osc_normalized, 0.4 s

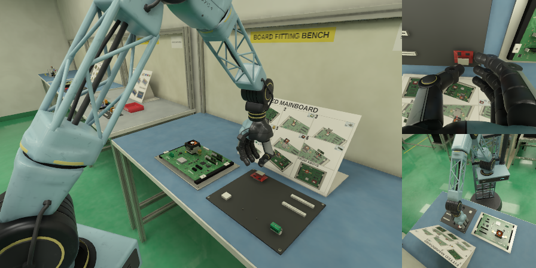R 651 -336 82, 9 -4 -100, 54 84 1, 18, tips 0 -22 176, 30 19 178, 0 19 178, -30 19 178. Base. Camera -105 -378 527, 86 30 -41, 31 -95 -5

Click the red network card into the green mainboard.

[0.002, -0.069, -0.056, 0.039, 0.086, 0.001, 0.77, 0.000, 0.000, 0.000, 0.000, 0.000, 0.000, 0.000, 0.000, 0.000, 0.000, 0.000, 0.000, 0.000, 0.000, 0.000]
